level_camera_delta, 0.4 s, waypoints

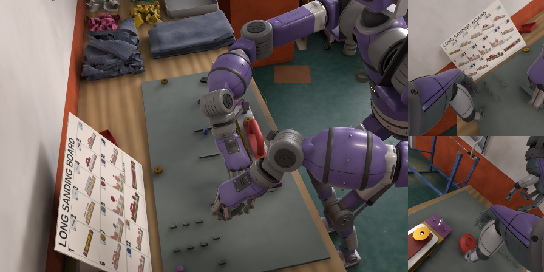R 44 833 686, 1 100 0, 35 0 -94, 64, tips 15 7 125, 24 86 125, 6 86 126, -10 40 66. L 23 756 520, 0 100 0, 98 0 19, 38, tips 15 -20 124, 24 -73 125, 6 -73 125, -10 -40 66. Base. Camera 915, -5 70 72, 100 7 0

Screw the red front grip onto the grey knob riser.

R498539501500500501501t500500500i500500500m500500500r500500500 Lt500500500i500500500m500500500r500500500 B500500500
